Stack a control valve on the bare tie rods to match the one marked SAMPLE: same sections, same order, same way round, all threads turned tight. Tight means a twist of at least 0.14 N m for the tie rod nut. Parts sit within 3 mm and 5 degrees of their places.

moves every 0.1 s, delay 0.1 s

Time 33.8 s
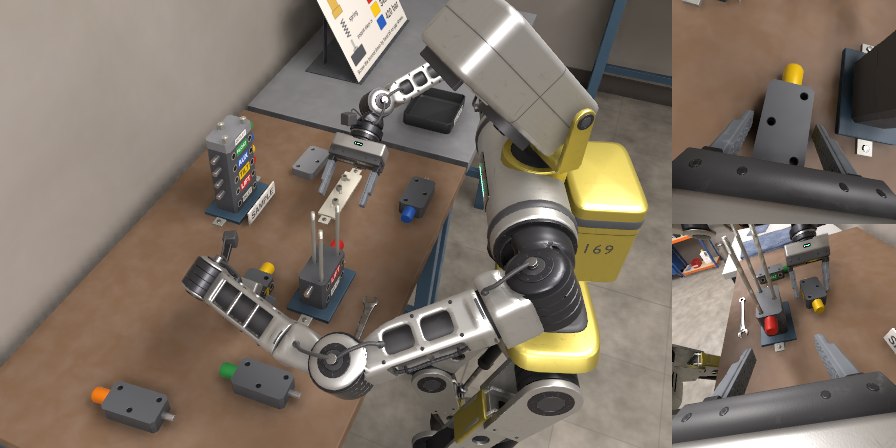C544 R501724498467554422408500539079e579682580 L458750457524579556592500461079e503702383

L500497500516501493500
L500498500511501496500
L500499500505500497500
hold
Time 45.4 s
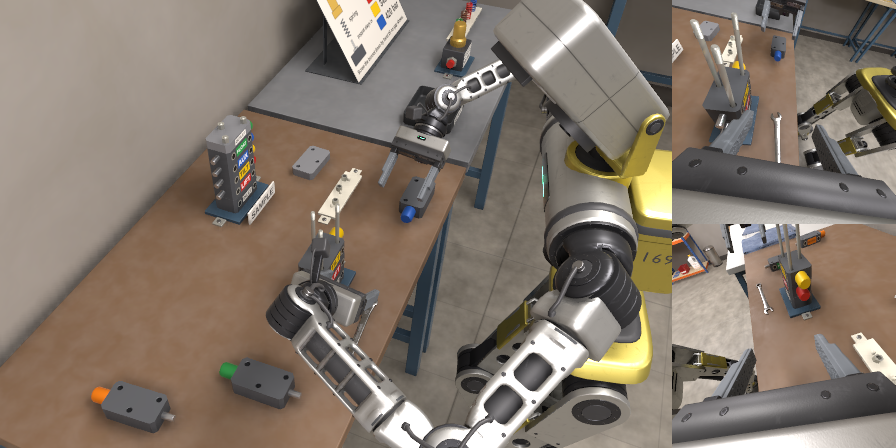C544 R531724505458554427413500550079e618682577 L506716435540557572587500451079e537700348

R496501503501505499500 L498500491
R492501507503510497500 L497500480
R489503511506516495500 L494500469
R486504515508521494500 L492500462
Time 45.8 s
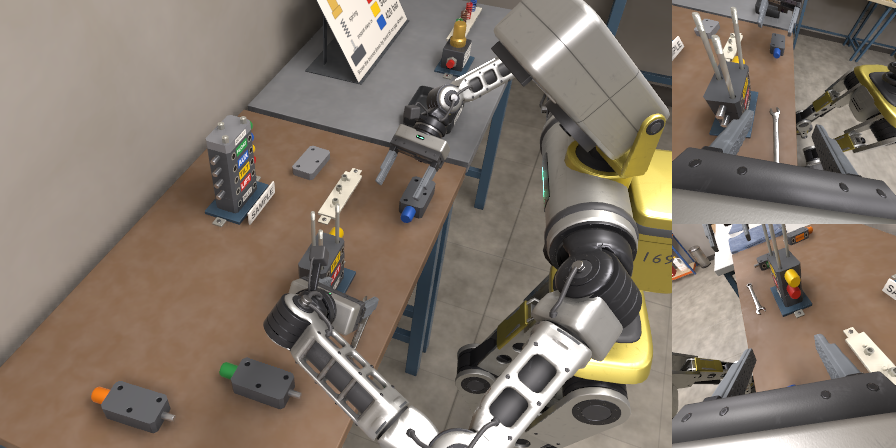C544 R529725507452558434419501559079e617679577 L505716429540557572587500451079e538699346

R486503517507523493500 L494500466
R487503520507525491500 L496500475
R490503523506526490500 L497500487
R492502523506527490500 L499500496
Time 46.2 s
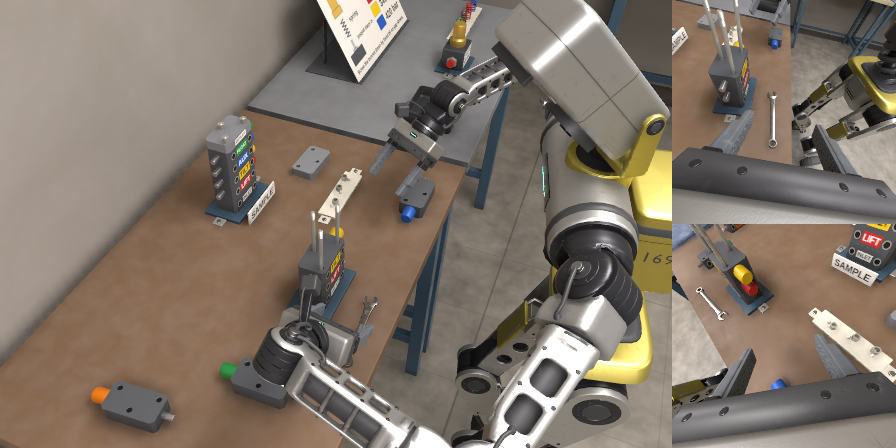C544 R523726515441570460445501583079e616682577 L503716415540557572588500452079e543696340

R496503522505526490500
R499503522503526490500
R502503522502526489500
R505502521502526488500
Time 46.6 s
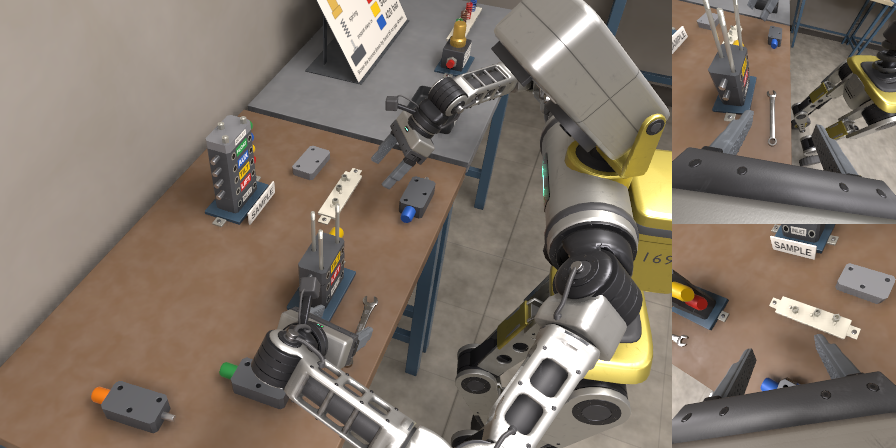C544 R522727525442581489482501598079e611694575 L503716415540557572587500451079e543696340

R507502521501526488500
R510503522499526489500
R513503521498525489500 L500500500
R515502521497525489500
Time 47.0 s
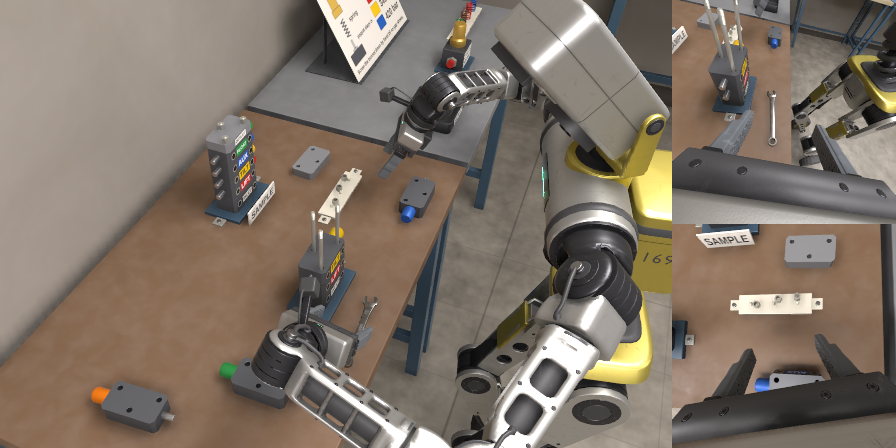C544 R525728534457590509522501597079e603699572 L503716415540557572587500451079e543696340

R516502518496526490500
R517502514496526491500e497492503
R516502509495526492500e497483506
R514502506495527493500e497484506
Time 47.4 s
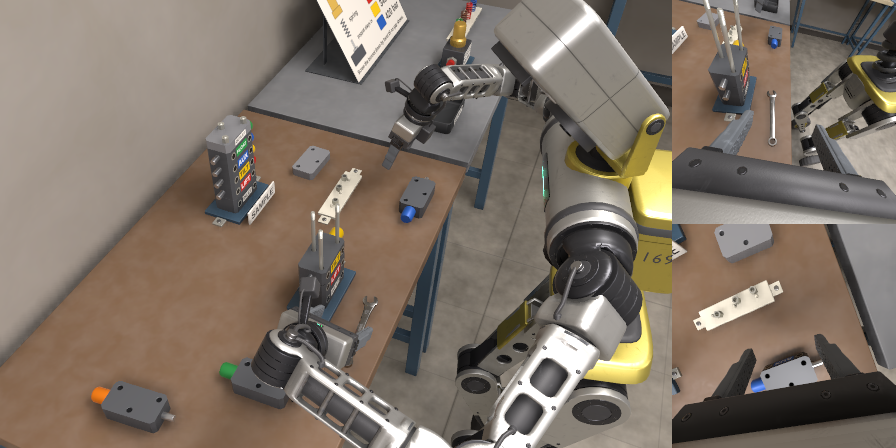C544 R532729542476596517558501581079e601698573 L503716415540557572587500451079e543696340

R513502502495527494500e497489504
R512502499494527495500e498490503
R511502496494527497500e499489503
R510502493494527497500e498492502
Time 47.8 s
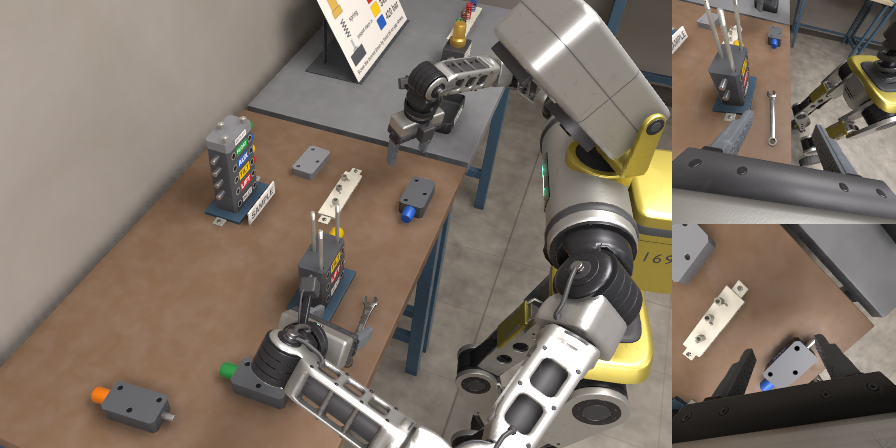C544 R538730542491598515587500550079e600692575 L503716415540557572587500451079e543696340

R509502491494527497500
R508502490495527498500
R507502488495527499500
R505502487495527500500e501497502
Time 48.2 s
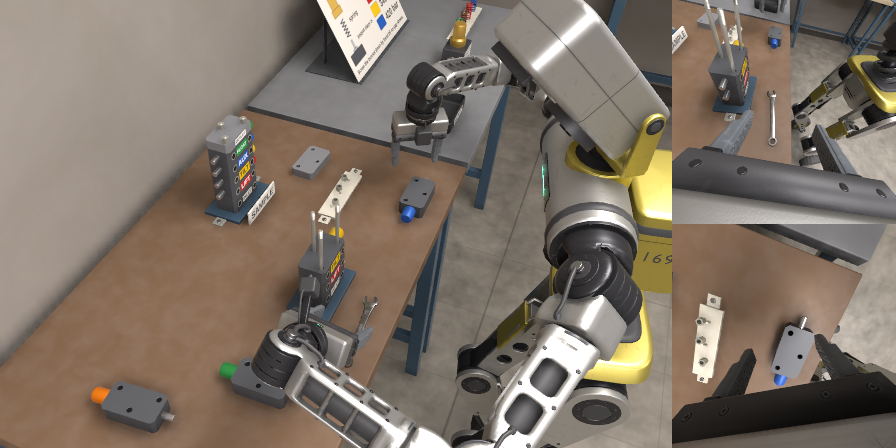C544 R542731538499600509599500510079e599691575 L503716415540557572587500451079e543696340

R504502486495527500500e500495502
R503502486495526501500
R502502488496520501500
R501501492497514500500
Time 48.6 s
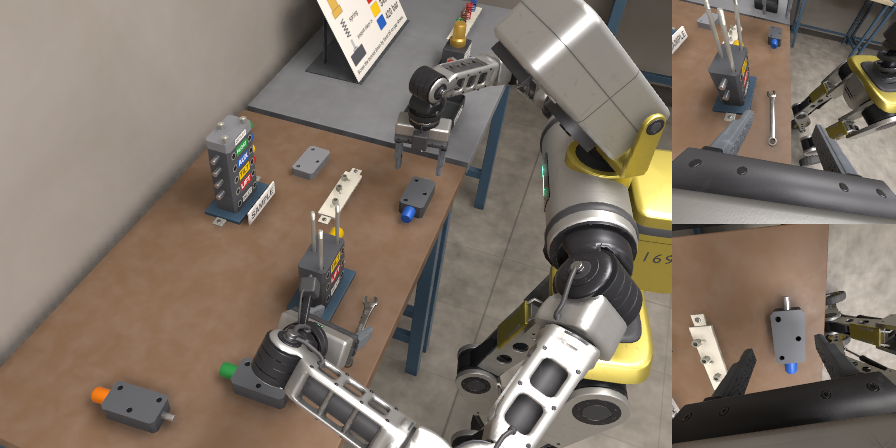C544 R544732532500600501596500471079e599691575 L503716415540557572587500451079e543696340

R500500496499508500500
hold
hold
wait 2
R499501501
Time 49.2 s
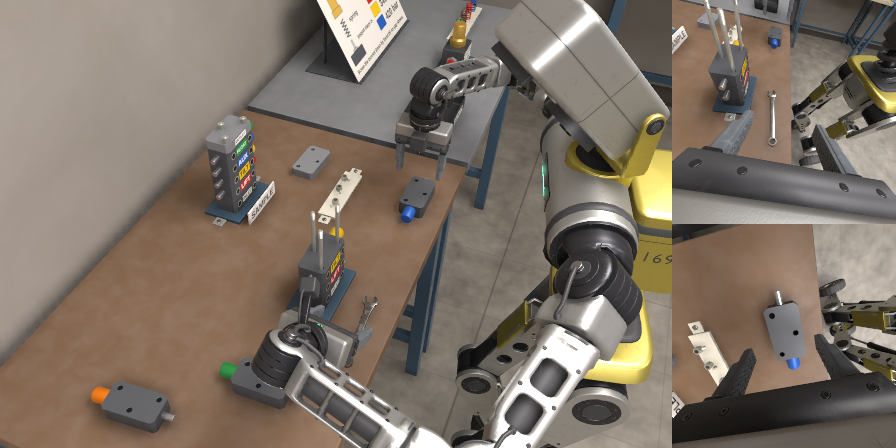C544 R544732530500600500592500462079e599691575 L503716415540557572587500451079e543696340

hold
hold
hold
R500509499
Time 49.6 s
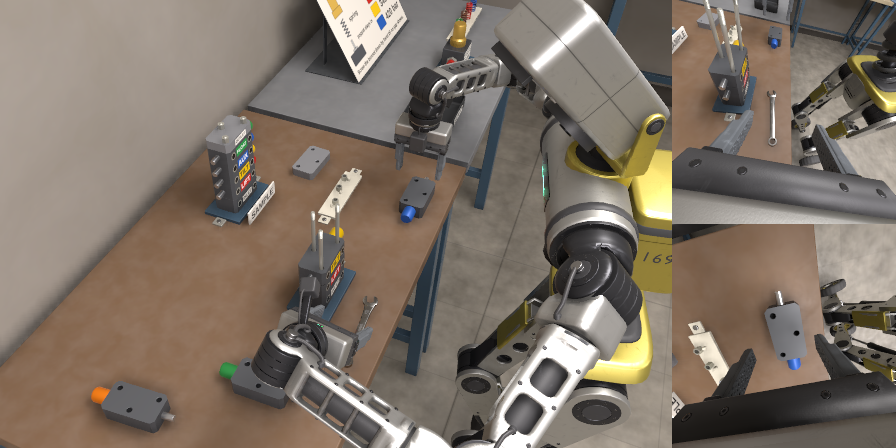C544 R543732531500600500592500462079e599692575 L503716415540557572587500451079e543696340

R501519497500501500500
R502524497
R502525497
R501525498
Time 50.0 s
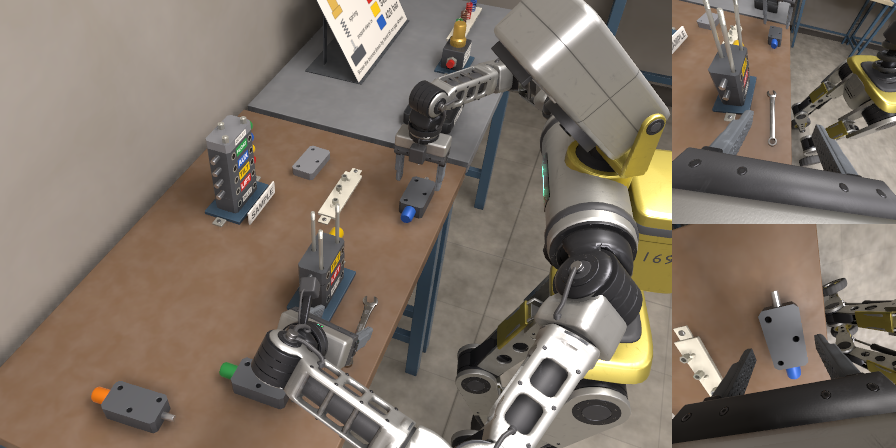C544 R544740530500600500592500461079e600693574 L503716415540557572587500451079e543696340

R500523499
R500520500
R500517500
R500510500
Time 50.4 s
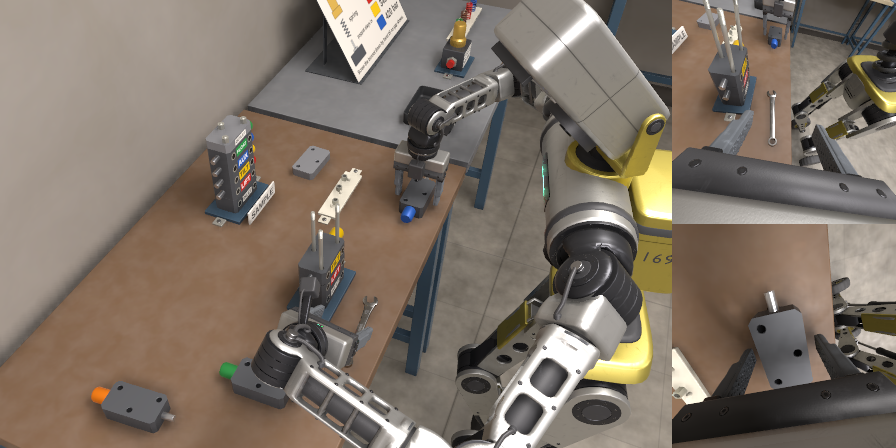C544 R544750529500600500592500461079e601696573 L503716415540557572587500451079e543696340

hold
hold
R500500500500500500463
hold
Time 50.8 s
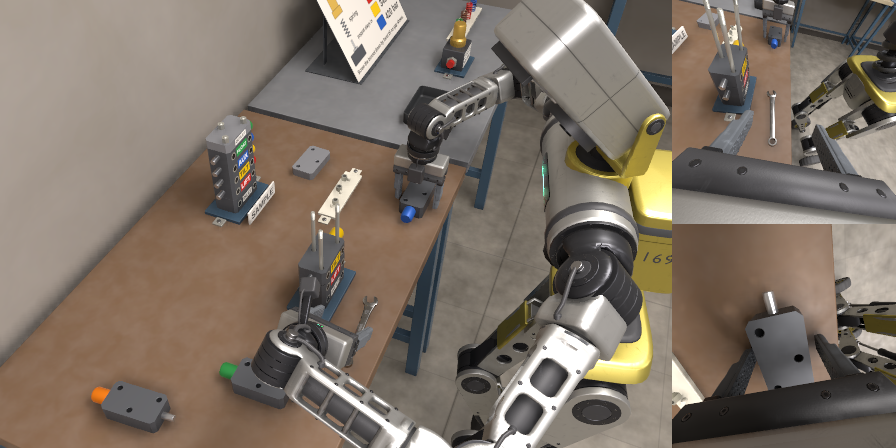C544 R544752529500600500592500461076e601697573 L503716415540557572587500451079e543696340

hold
hold
R500498500
R500490500
R499480500500499500500
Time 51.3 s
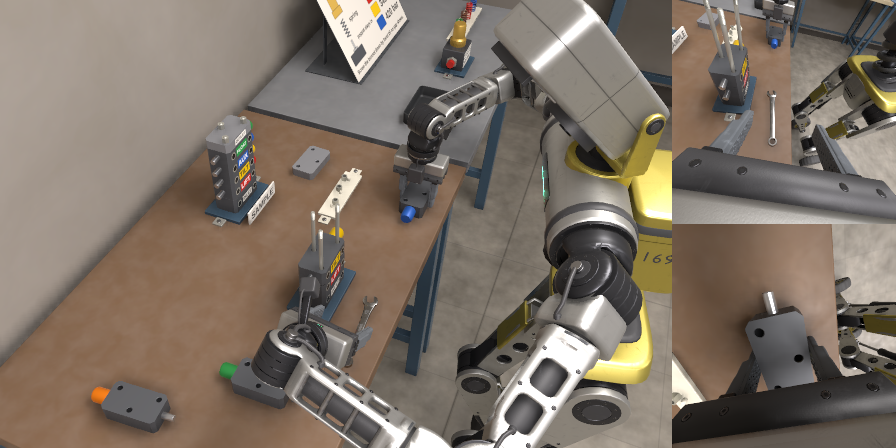C544 R544752529501600500592500461056e601697573 L503716415540557572587500451079e543696340

R495472497500491501500
R492469494500480501500
R488478491500468501500
R485490489500460500500
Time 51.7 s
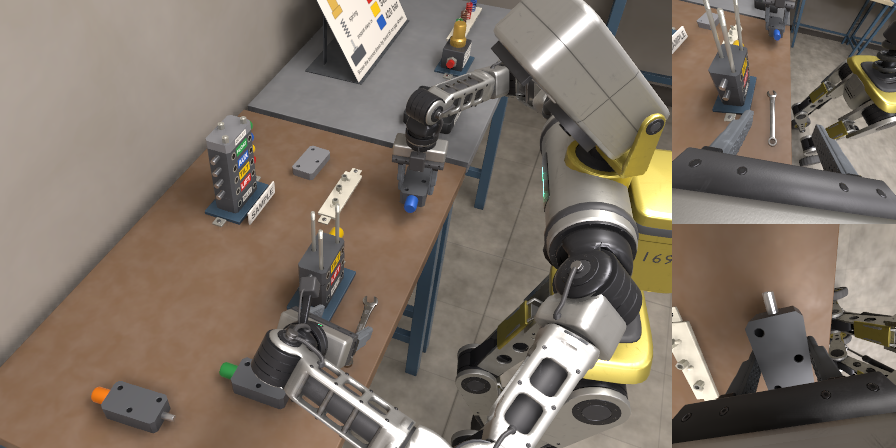C544 R542741528500600500598500482056e598696573 L503716415540557572587500451079e543696340

R485497488500457500500
R485497488499457501500
R485497488499457501500
R484497488500456501500
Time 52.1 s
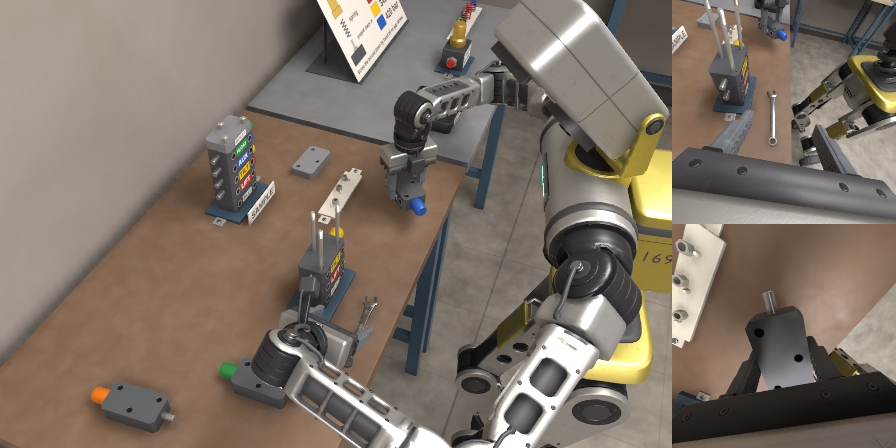C544 R535741522500600499589500546056e589699570 L503716415540557572587500451079e543696340

R485497488501456500500
R485496487500457500500
R485496487499457501500
R485496488500456501500
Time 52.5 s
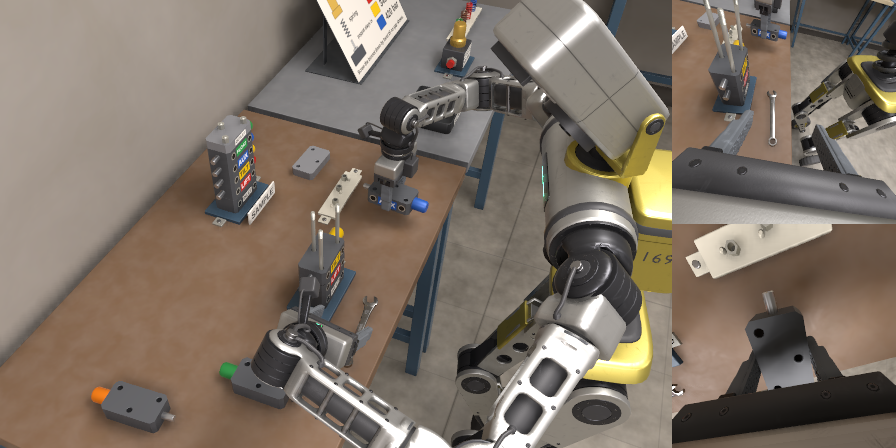C544 R528741517500600500540500592056e580701566 L503716415540557572587500451079e543696340

R485497488500456500500
R485497488500456500500
R485496488500456501500
R485496488500457501500
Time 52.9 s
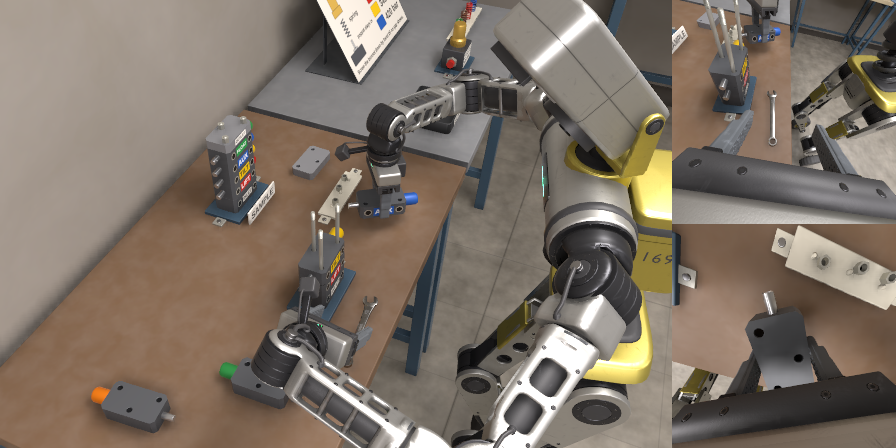C544 R521741512500600500473500596056e572700562 L503716415540557572587500451079e543696340

R485496488500457500500
R485498488500457500500
R487504489500461500500
R489511491500468500500
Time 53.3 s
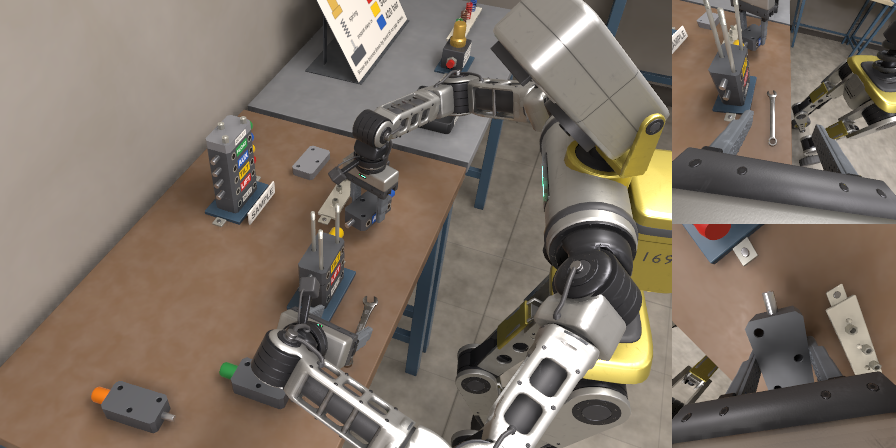C544 R515741506500600500419500559056e565699558 L503716415540557572587500451079e543696340

R494517495500482501500
R498518498500494501500
R501514500
R501508500
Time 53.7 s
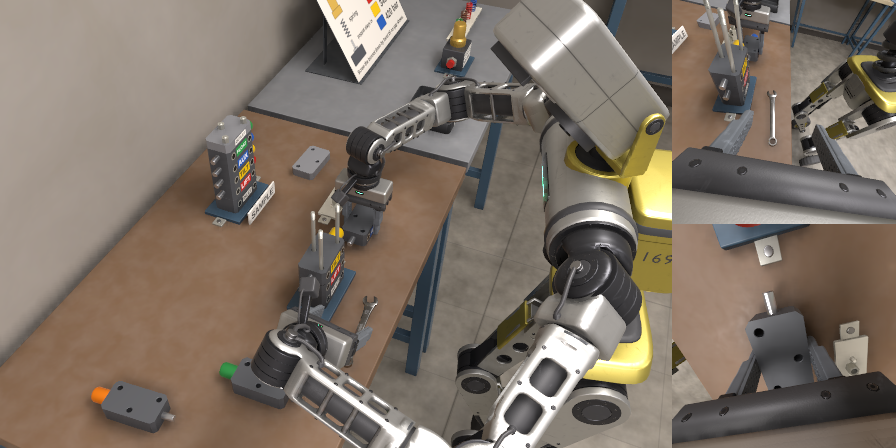C544 R512750505500600500408500539056e563701556 L503716415540557572587500451079e543696340

R501502500
hold
hold
R500501500500500500523
hold
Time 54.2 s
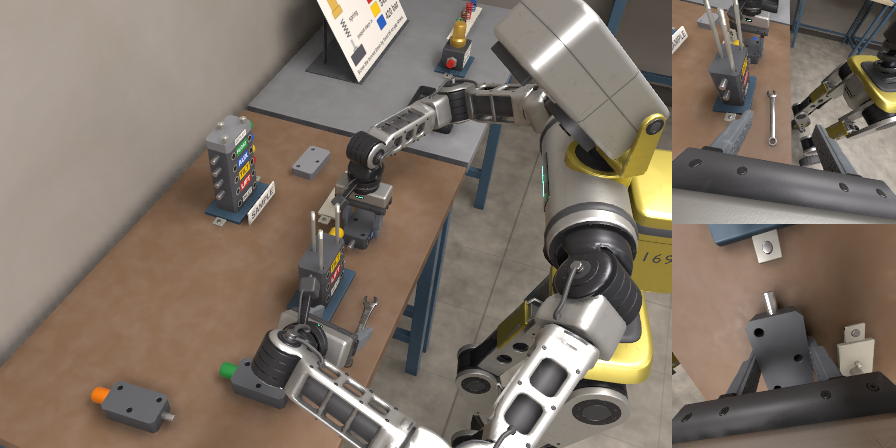C544 R512752505500600500408500539056e564702555 L503716415540557572587500451079e543696340

hold
R501501500
R501501500498500501500
R500500500494500502500
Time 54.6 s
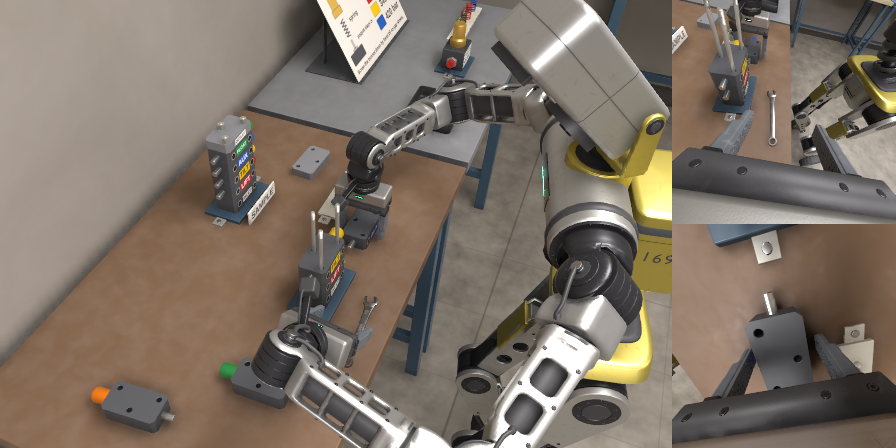C544 R512752504500600500408500539079e564702555 L503716415540557572587500451079e543696340

R500499500488500504500
R500499499482500507500
R500499499479500509500
R500498500478500510500
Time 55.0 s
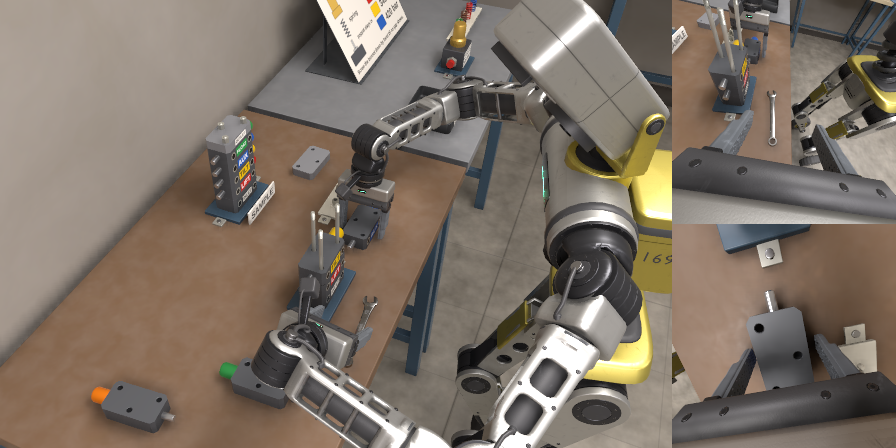C544 R512752504493598482408501539079e571703560 L503716415540557572587500451079e543696340

R501497500477500510500
R501496500476500510500
R500496500477500510500
R500496501478500510500
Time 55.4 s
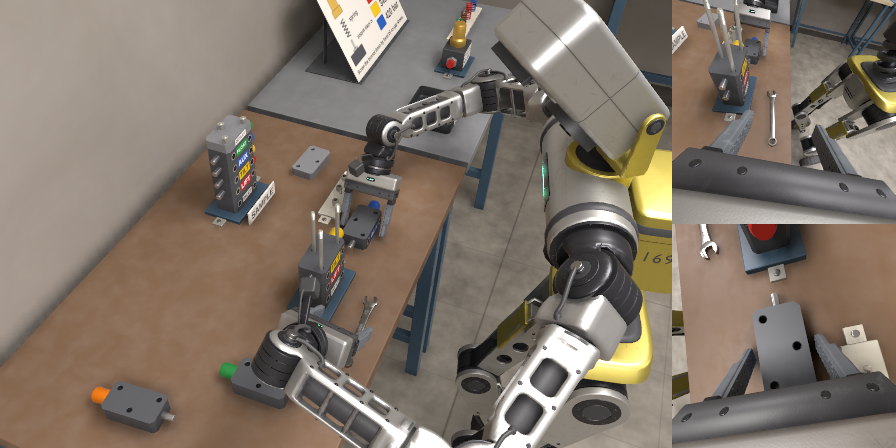C544 R513750504479584450408500539079e587703568 L503716415540557572587500451079e543696340

R500496502481501508500
R500497502487501506500
R500498501492500504500
hold
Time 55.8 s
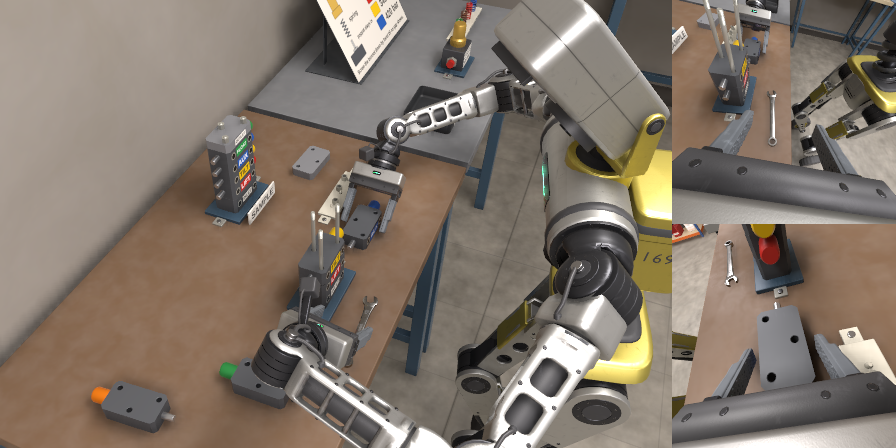C544 R513749505470564429408500539079e596704569 L503716415540557572587500451079e543696340

hold
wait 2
R500500499
hold
R500500499
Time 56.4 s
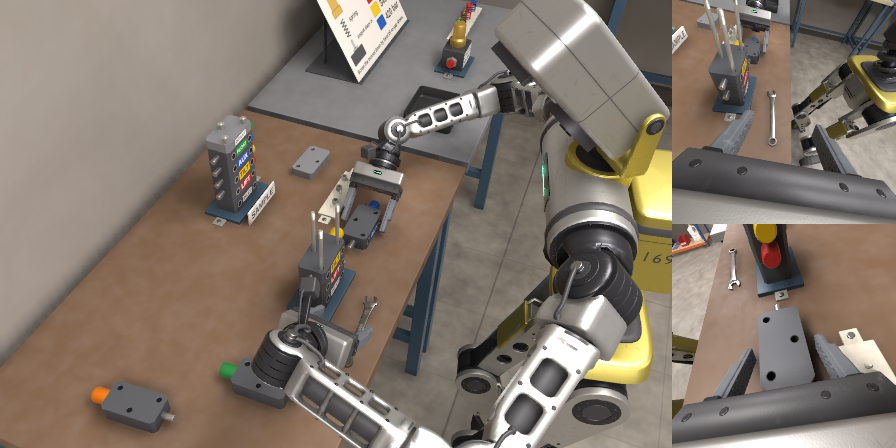C544 R513749505469561427408500539079e597705569 L503716415540557572587500451079e543696340

hold
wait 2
R500500500500500500463
hold
hold
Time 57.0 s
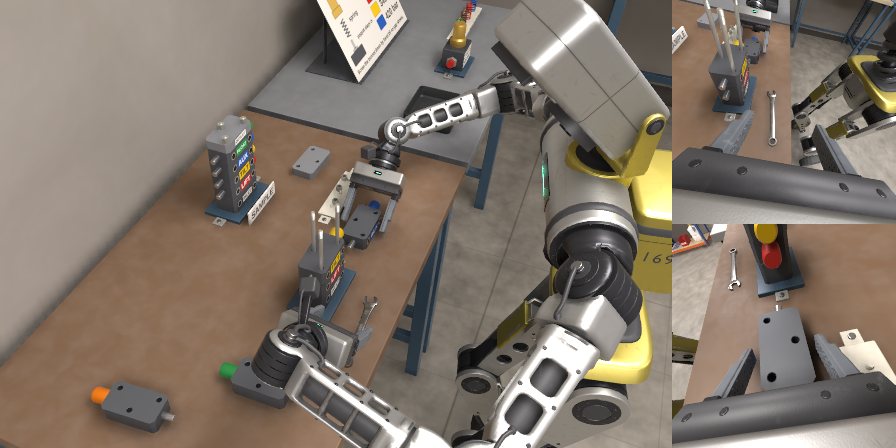C544 R513749505469561427408500539067e597705569 L503716415540557572587500451079e543696340

hold
R501495500
R501485499
R498470499
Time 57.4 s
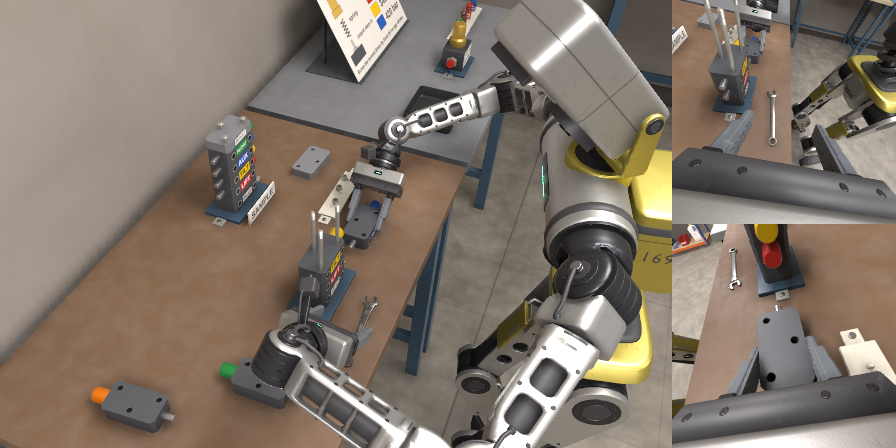C544 R513748505470562428408500539056e597705569 L503716415540557572587500451079e543696340

R495458499
R491450498
R486444496
R482441494
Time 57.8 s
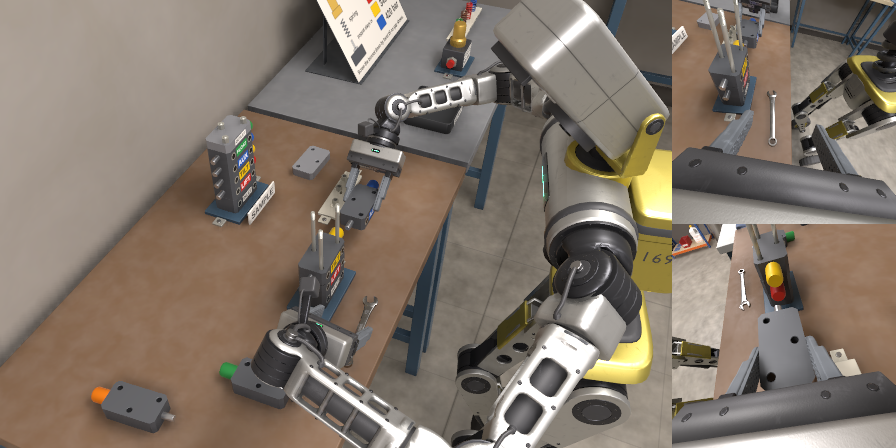C544 R510730504469562428408500539056e595700571 L503716415540557572587500451079e543696340

R480443493
R478445491499499501500
R474447487
R469455481
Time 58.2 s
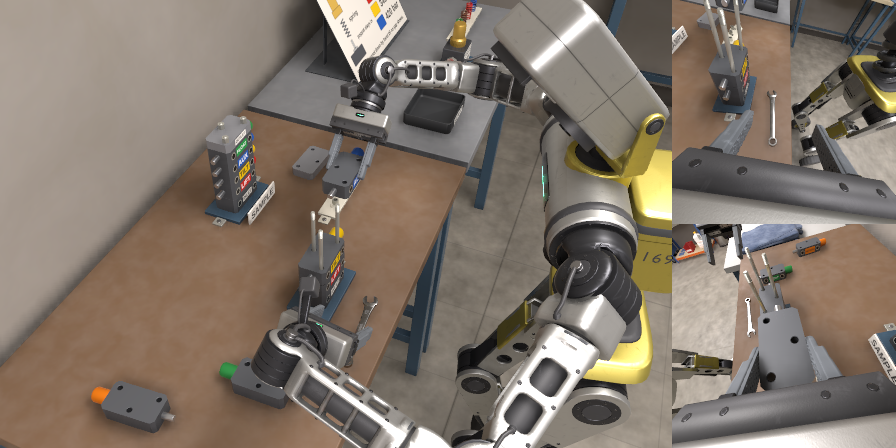C544 R501706500470562427407500538056e582696569 L503716415540557572587500451079e543696340

R465466474499501501500
R468477473
R475484478
R486490487
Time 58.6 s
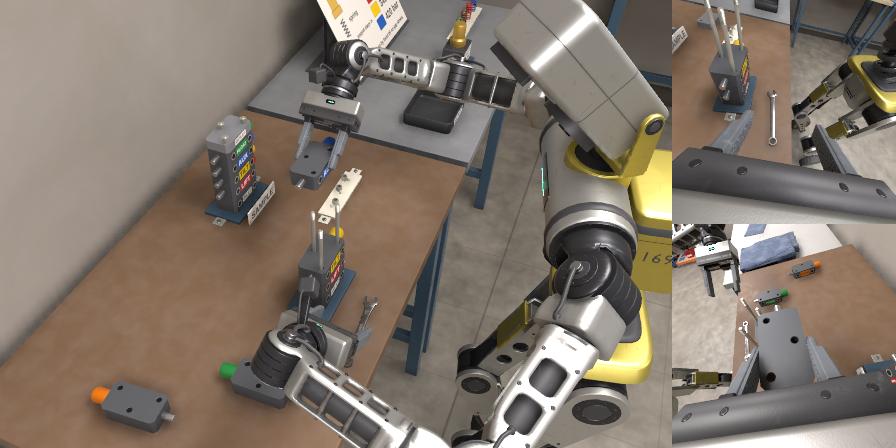C544 R487694489470562428408500538056e563691560 L503716415540557572587500451079e543696340

R495495495
hold
hold
hold
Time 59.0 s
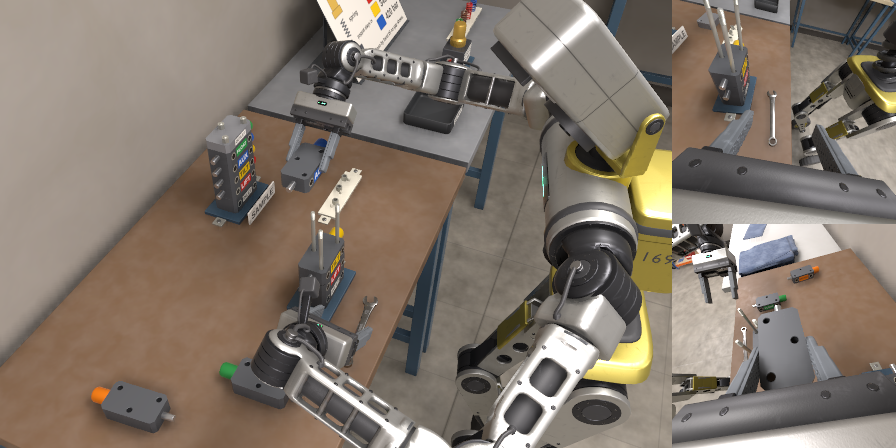C544 R484693487470562428408500539056e559690556 L503716415540557572587500451079e543696340

hold
hold
R501496501
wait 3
R503498491
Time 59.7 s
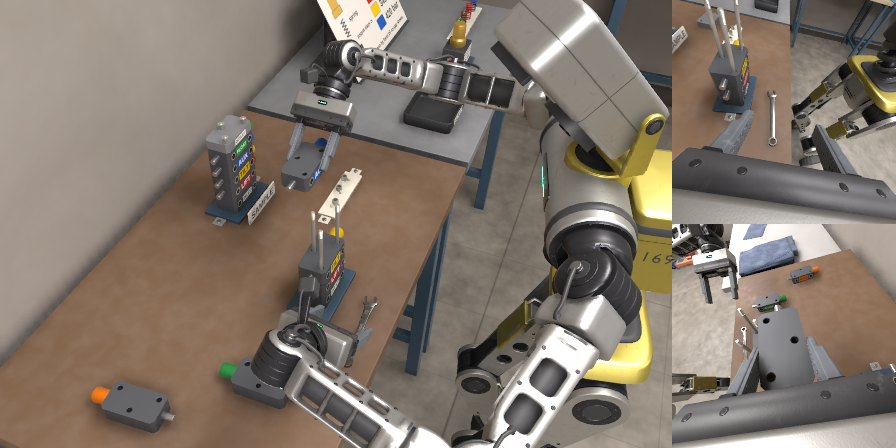C544 R484693487469562427408500539056e559690556 L503716415540557572587500451079e543696340

R507498481
R510499472
R511499468
R512499466
